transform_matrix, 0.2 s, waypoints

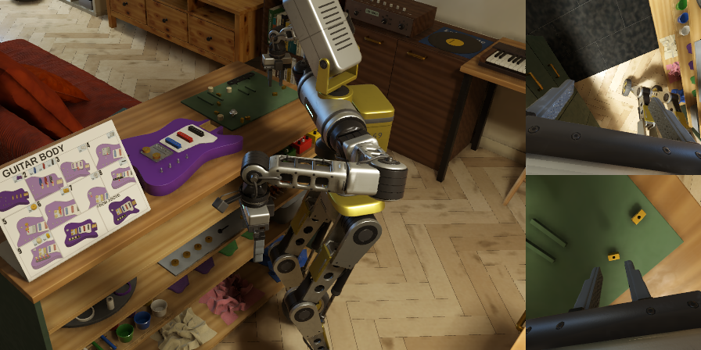R 38 -654 68, 0 0 -100, -100 3 0, 34. L 379 432 236, 0 0 -100, 0 -100 0, 110. Base. Camera 633 1447 1189, -21 -78 -59, -97 23 4
right matrix: -0.035 -0.999 -0.002 0.038 -0.999 0.035 0.000 -0.654 0.000 0.002 -1.000 0.068; gripper: 0.034
left matrix: 1.000 0.001 0.000 0.379 0.001 -1.000 0.000 0.432 0.000 0.000 -1.000 0.236; gripper: 0.110
base: 0.000 0.000 0.000

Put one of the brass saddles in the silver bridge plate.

right matrix: -0.035 -0.999 -0.002 0.038 -0.999 0.035 0.001 -0.653 0.000 0.002 -1.000 0.051
